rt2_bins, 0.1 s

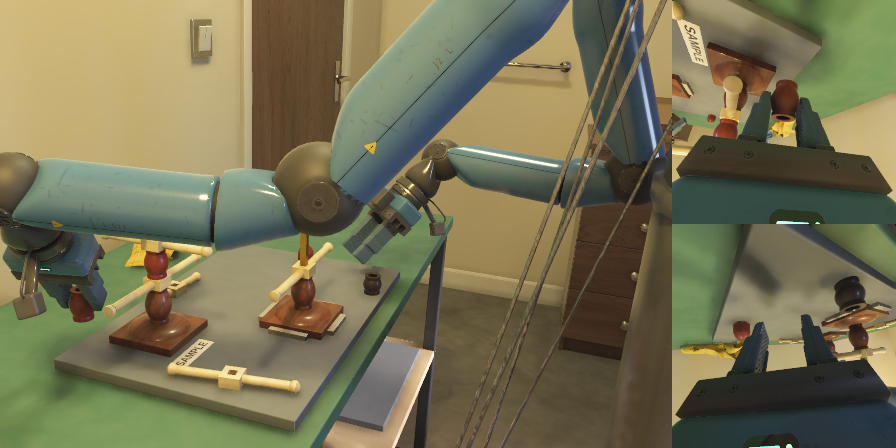R 381 -142 66, 54 46 -71, -64 76 0, 42. L 626 276 105, 15 -56 -81, 97 25 0, 33. Base. Camera 66 898 480, 31 -90 -32, -94 -34 4

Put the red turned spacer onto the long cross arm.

0 128 128 128 128 128 128 140 120 133 142 128 128 142 255 128 128 128
